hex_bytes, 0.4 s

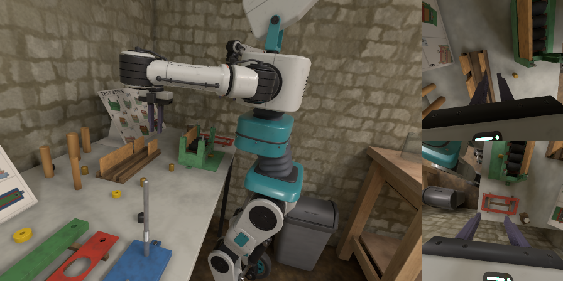R 106 158 1156, 0 100 0, -97 0 23, 68. L -209 283 842, 1 100 0, 97 -1 -25, 26. Base. Camera 430, 4 34 94, 99 -10 0

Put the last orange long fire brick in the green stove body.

8008008008008008007784A74F98AF8177F97E9C59800800800
